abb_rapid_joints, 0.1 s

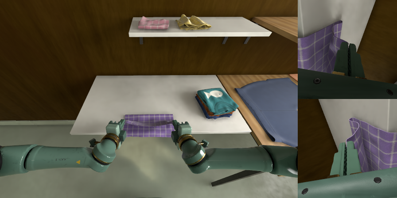R joints 50 43 -96 120 -3 -87 35, 460 -129 829, 89 14 -43, -43 0 -90, 2. L joints 51 43 -96 120 -3 -86 35, 464 133 828, 90 -13 -42, 43 -1 90, 2. Torso joints 311. Base. Head 0 48. Camera 155 0 1346, 67 0 -74, 0 -100 0
T_ROB_R: MoveAbsJ [50.5,42.7,-96.5,120.3,-2.9,-86.8,35.4], vmax, fine, tool0;
T_ROB_R: g_MoveTo 1.9;
T_ROB_L: MoveAbsJ [50.6,42.9,-96.4,119.6,-3.4,-86.1,35.0], vmax, fine, tool0;
T_ROB_L: g_MoveTo 2.1;
Set_torso [311.5];
Set_base [0.0,0.0,0.0];
Set_head [0.1,47.9];

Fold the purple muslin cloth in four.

T_ROB_R: MoveAbsJ [49.1,42.3,-97.1,119.3,-6.1,-87.1,36.8], vmax, fine, tool0;
T_ROB_R: g_MoveTo 0.2;
T_ROB_L: MoveAbsJ [49.4,42.6,-97.0,118.7,-6.3,-86.6,36.0], vmax, fine, tool0;
T_ROB_L: g_MoveTo 4.4;
Set_base [-0.1,0.0,0.0];
